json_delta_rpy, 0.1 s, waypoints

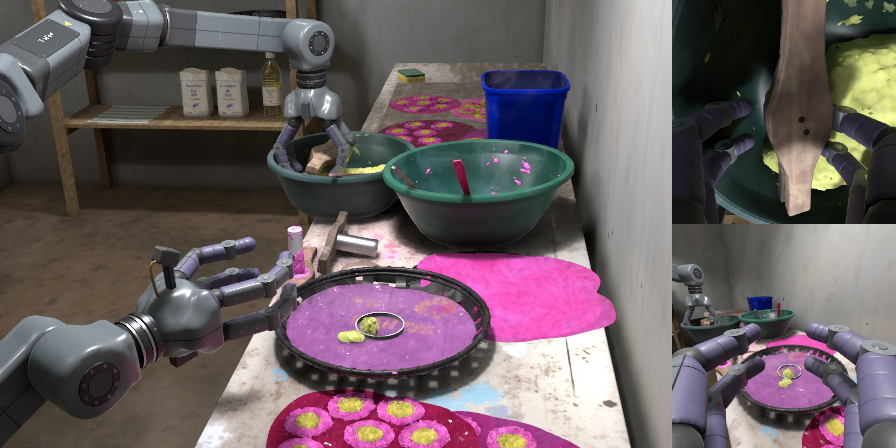R 479 163 928, 53 85 6, 85 -53 0, 48, tips 22 -34 176, 22 34 175, -22 34 176, -22 -33 176. L 399 848 815, 0 0 -100, 100 -7 0, 69, tips 22 43 174, 22 -45 174, -22 -45 174, -22 39 173. Camera 748 -737 1380, -18 90 -39, 98 18 -4

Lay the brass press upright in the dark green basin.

{"right": {"position": {"x": 1.0, "y": 0.7, "z": -0.3}, "rotation": {"roll": -0.2, "pitch": -0.6, "yaw": -0.1}, "thumb": {"thumb_x": 0.0, "thumb_y": 0.1, "thumb_z": 0.0}, "index": {"index_x": 0.0, "index_y": -0.3, "index_z": 0.0}, "middle": {"middle_x": 0.0, "middle_y": 1.1, "middle_z": -0.1}, "ring": {"ring_x": 0.0, "ring_y": 0.4, "ring_z": -0.6}}, "left": {"position": {"x": 2.2, "y": -0.9, "z": -4.7}, "rotation": {"roll": -0.1, "pitch": 0.4, "yaw": -0.2}, "grip": 0.49, "thumb": {"thumb_x": 0.0, "thumb_y": 5.9, "thumb_z": 0.8}, "index": {"index_x": 0.0, "index_y": 0.2, "index_z": 0.2}, "middle": {"middle_x": 0.0, "middle_y": 0.2, "middle_z": 0.2}, "ring": {"ring_x": 0.0, "ring_y": 8.2, "ring_z": 3.5}}}
